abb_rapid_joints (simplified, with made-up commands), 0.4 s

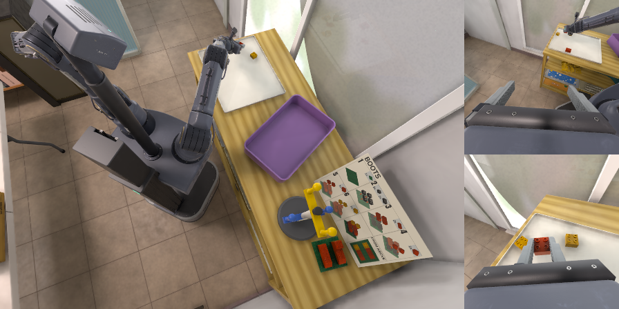R joints -17 76 -8 56 -98 32 -73, 784 -78 73, 81 -21 -55, -25 -97 0, 30. L joints 70 -16 -16 115 42 85 56, 218 425 316, 71 -34 -62, -43 -90 0, 110. Torso joints 521. Base. Camera -247 -487 1156, 33 13 -94, 43 -90 2
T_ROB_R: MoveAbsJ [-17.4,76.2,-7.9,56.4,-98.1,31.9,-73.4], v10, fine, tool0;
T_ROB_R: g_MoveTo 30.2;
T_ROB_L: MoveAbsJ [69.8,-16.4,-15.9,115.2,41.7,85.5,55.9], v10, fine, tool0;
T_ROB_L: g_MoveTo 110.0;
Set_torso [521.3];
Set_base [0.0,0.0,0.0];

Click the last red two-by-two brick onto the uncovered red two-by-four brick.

T_ROB_R: MoveAbsJ [-10.4,58.3,-7.4,72.8,-100.8,18.3,-82.4], v300, fine, tool0;
T_ROB_R: g_MoveTo 1.2;
T_ROB_L: MoveAbsJ [69.8,-16.4,-15.9,115.2,41.7,85.5,56.0], v10, fine, tool0;
